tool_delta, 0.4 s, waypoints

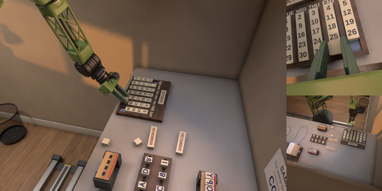R -79 651 753, 69 71 -16, -23 0 -97, 25. Base. Camera 702, 0 64 77, 100 0 0

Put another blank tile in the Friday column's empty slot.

R493500508500500500489 B500500500
